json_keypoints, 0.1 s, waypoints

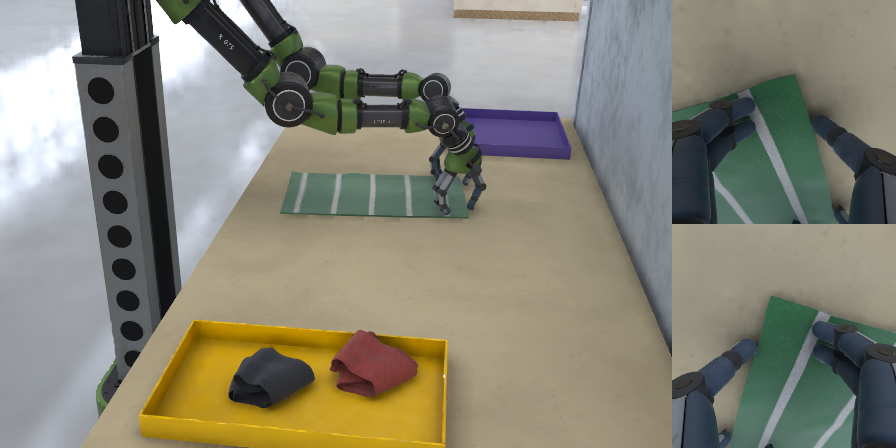R 707 -50 818, -4 -2 -100, -89 -46 4, 51, tips 0 -35 145, 12 34 147, -12 34 147. L 695 131 818, -4 1 -100, 95 -32 -4, 52, tips 0 35 145, 12 -34 147, -12 -34 147. Base. Camera 639 -1762 1571, -12 90 -43, 99 13 0
{"right": {"points": [711.4, -47.1, 938.2, 738.5, -33.7, 816.7, 675.2, -66.5, 819.9], "thumb": [0.0, -34.6, 145.5], "index": [11.5, 33.6, 146.8], "middle": [-11.5, 34.3, 146.7]}, "left": {"points": [699.7, 129.4, 938.0, 728.8, 119.4, 816.6, 660.7, 142.2, 819.7], "thumb": [0.0, 35.1, 145.5], "index": [11.5, -34.2, 146.5], "middle": [-11.5, -33.7, 146.8]}, "base": [0.0, 0.0, 0.000]}

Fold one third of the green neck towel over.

{"right": {"points": [703.4, -50.8, 934.2, 724.6, -39.6, 813.2, 673.8, -66.6, 815.5], "thumb": [0.0, -27.1, 145.5], "index": [11.5, 26.1, 146.8], "middle": [-11.5, 26.8, 146.7]}, "left": {"points": [691.9, 129.7, 934.0, 714.1, 122.2, 812.8, 659.1, 141.2, 815.5], "thumb": [0.0, 28.9, 145.5], "index": [11.5, -26.6, 146.5], "middle": [-11.5, -26.2, 146.7]}, "base": [-0.2, 0.2, 0.001]}
